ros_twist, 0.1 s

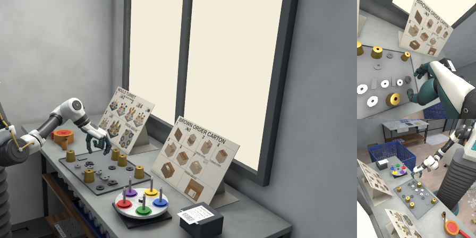R 375 -412 153, 0 0 -100, 54 -84 0, 47, tips 15 16 124, 23 79 125, 7 79 125, -10 40 65, -21 39 59. Base. Camera -797 -1441 827, 83 46 -31, 50 -86 7

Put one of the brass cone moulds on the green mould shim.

twist: {linear: {x: -0.032, y: 0.091, z: -0.151}, angular: {x: 0.02, y: -0.03, z: -0.65}}
gripper: {position: 0.050}
thumb: {thumb_x: -0.005, thumb_y: -0.061, thumb_z: 0.002}
index: {index_x: 0.000, index_y: 0.027, index_z: -0.002}
middle: {middle_x: 0.000, middle_y: 0.031, middle_z: -0.001}
ring: {ring_x: 0.008, ring_y: 0.000, ring_z: 0.011}
little: {little_x: -0.002, little_y: 0.000, little_z: 0.012}
cmd_vel: {linear: {x: 0.000, y: 0.000}, angular: {z: 0.00}}
